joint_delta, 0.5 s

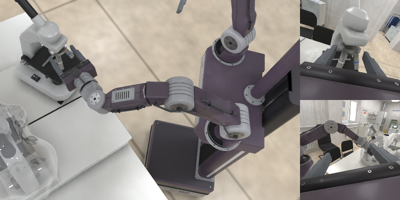R joints 36 18 99 71 111 40, 389 -141 479, 14 98 -11, 95 -10 31, 110. L joints 7 50 73 95 51 68, 700 65 312, 66 -70 -27, -70 -71 12, 74. Torso joints 765. Camera 474 710 1392, -9 -45 -89, -97 -15 17

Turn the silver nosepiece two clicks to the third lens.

R499502498501499501500 L455610314465454592500
